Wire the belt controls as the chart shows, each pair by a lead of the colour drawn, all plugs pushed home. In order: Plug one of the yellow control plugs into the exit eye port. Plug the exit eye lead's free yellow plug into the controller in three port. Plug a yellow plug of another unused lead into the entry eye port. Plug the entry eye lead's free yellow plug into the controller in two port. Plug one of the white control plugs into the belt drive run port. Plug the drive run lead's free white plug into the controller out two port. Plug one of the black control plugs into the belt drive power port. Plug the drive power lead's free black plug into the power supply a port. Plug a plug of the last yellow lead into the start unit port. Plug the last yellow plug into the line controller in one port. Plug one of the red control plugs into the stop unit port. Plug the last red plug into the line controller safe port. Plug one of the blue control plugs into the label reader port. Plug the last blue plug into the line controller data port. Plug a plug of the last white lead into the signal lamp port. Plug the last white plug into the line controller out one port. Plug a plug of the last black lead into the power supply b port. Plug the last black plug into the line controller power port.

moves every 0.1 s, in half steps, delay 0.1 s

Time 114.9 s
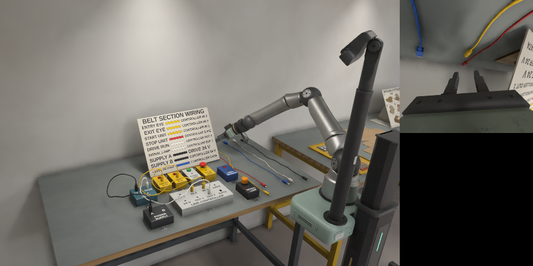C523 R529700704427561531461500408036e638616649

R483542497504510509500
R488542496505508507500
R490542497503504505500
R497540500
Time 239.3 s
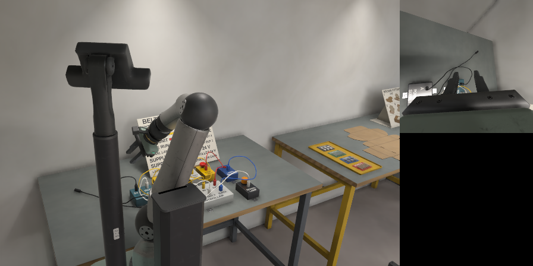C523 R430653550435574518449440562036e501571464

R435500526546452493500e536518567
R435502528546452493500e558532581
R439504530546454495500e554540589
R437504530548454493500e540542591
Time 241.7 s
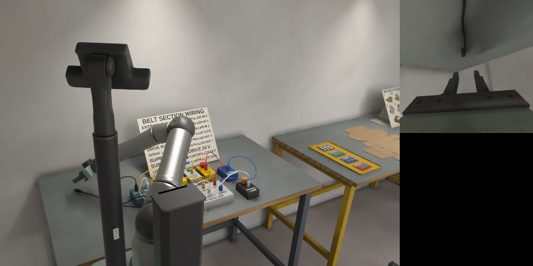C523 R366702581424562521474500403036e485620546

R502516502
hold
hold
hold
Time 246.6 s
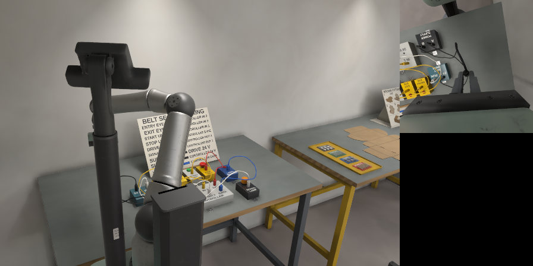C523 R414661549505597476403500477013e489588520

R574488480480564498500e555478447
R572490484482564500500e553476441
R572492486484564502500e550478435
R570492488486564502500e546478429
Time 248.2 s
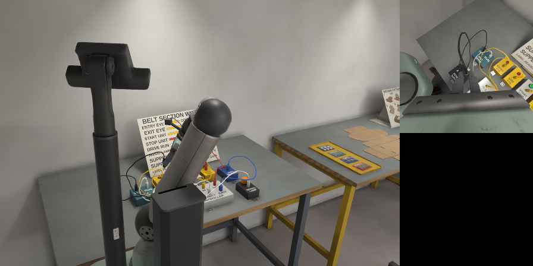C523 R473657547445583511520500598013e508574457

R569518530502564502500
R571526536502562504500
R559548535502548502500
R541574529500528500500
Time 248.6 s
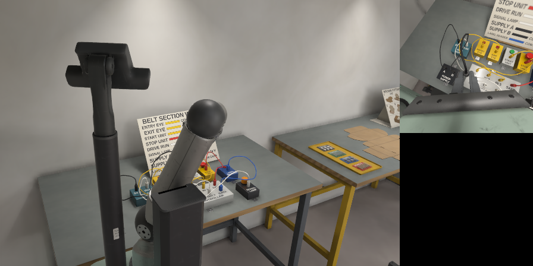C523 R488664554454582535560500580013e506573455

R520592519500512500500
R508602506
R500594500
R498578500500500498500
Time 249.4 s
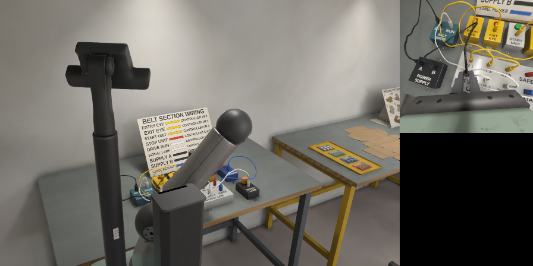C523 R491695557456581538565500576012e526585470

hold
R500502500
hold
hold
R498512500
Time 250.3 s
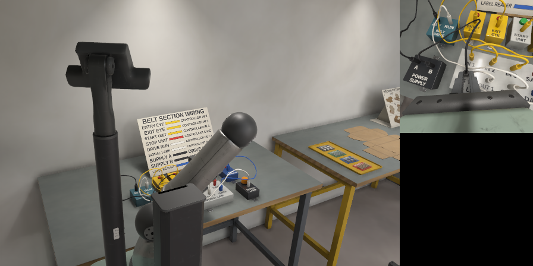C523 R490700556455581538565500576012e531588472

R500514500
R500514500
R500516500
R500520500
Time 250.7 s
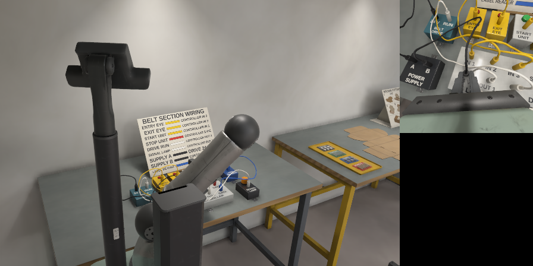C523 R490703556455581538565500576013e533590474

R500522500
R500518500
hold
R500508500e488494512
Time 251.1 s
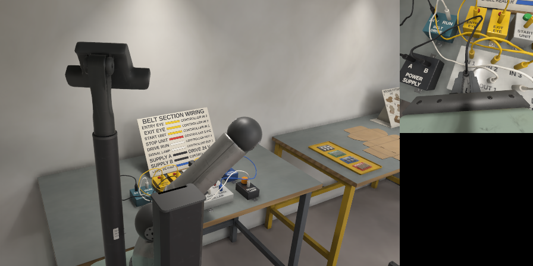C523 R490704556454580539565500576013e534592474

R500504500e484490510
R500502500e488492508
Re496496506
hold
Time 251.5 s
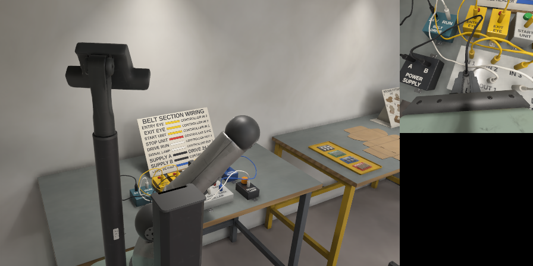C523 R490704557455581538565500576013e532591475

hold
R500502498500500500523
hold
hold
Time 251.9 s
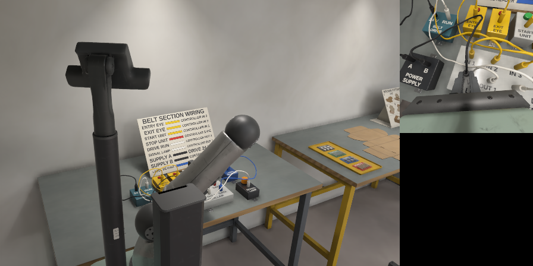C523 R490704556455581538565500576032e533591475

hold
R502498500
R506490498
R512478492
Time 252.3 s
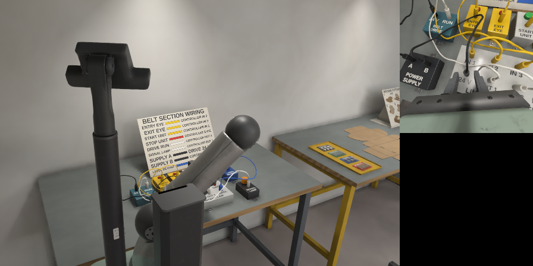C523 R490704556455581538565500576036e532590474

R518456486
R520432484
R516412488e439452444
R514400494e427450450
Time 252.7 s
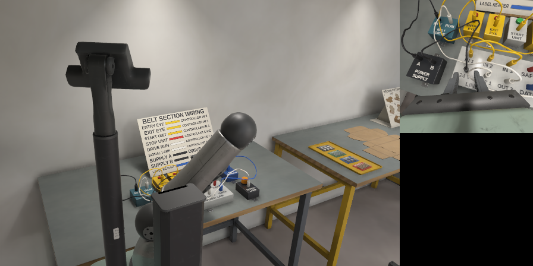C523 R494692553455581538565500576036e523582463

R520398499498502500500
R534400503498506498500
R552408507494520496500
R566418506490534492500
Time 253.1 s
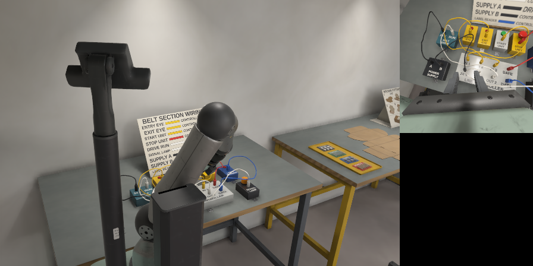C523 R501670553459583539568500573036e505573455

R568430508490536490500
R562444506492532492500
R546456505494522496500
R526468503496512498500e468494513
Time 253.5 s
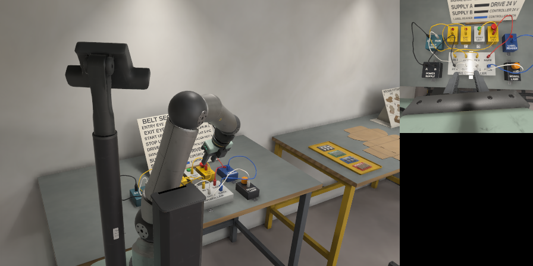C523 R515655554474587541585500553036e491568457

R512482502498506498500e478496509
R504492500
R502496500
hold
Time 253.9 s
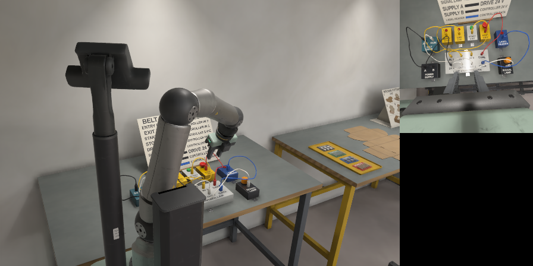C523 R517652555477588541587500550036e488567458

hold
hold
hold
hold
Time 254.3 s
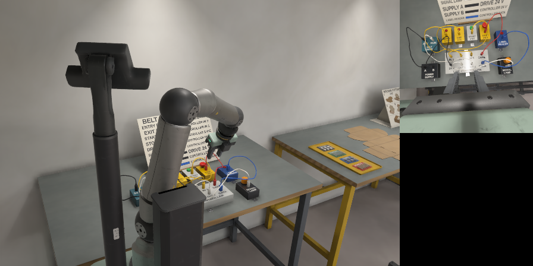C523 R517652555477588541587500550036e488567458

hold
hold
hold
hold
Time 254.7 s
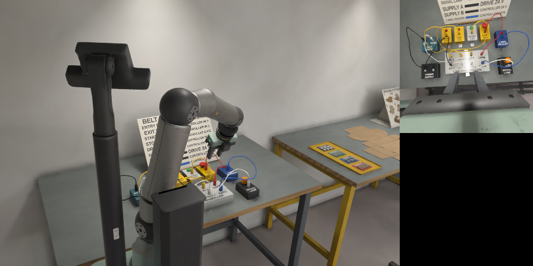C523 R517652555477588541587500550036e488568458

hold
hold
hold
hold
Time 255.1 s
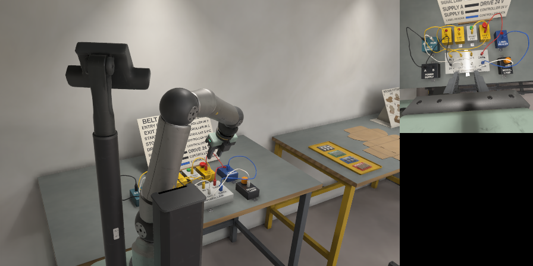C523 R517652555477588541587500550036e488568458

done
